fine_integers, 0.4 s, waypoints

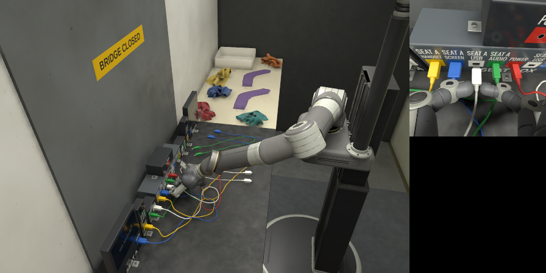R 666 267 50, 73 -3 -68, -1 -100 4, 9, tips 0 -19 159, 30 126 155, 0 13 161, -30 121 161. Camera 225 1206 1047, 24 -78 -58, -96 -27 -3
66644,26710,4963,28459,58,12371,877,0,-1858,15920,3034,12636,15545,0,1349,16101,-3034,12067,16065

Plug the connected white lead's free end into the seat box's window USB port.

66880,26722,4946,28455,75,12381,0,0,-849,15313,3034,12584,15498,0,-246,15191,-3034,12314,15839
